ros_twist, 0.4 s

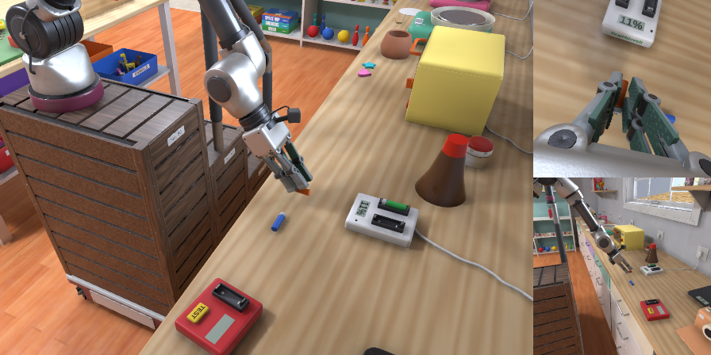R 310 595 841, -1 60 -80, 100 0 -1, 12. Camera 960 822 1398, -71 -32 -63, -42 91 0

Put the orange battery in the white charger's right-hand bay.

twist: {linear: {x: 0.016, y: 0.174, z: 0.087}, angular: {x: -0.25, y: 0.02, z: 0.00}}
gripper: {position: 0.000}
